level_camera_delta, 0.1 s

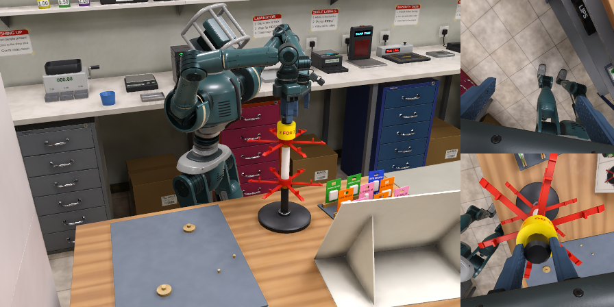R 169 510 1370, 0 100 0, 27 0 -96, 34. L 295 662 1869, 0 100 0, -53 0 -85, 110. Base. Camera 907, -1 42 91, 100 3 0

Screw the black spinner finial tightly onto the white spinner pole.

R500498500500505500466 L500500500 B500500500
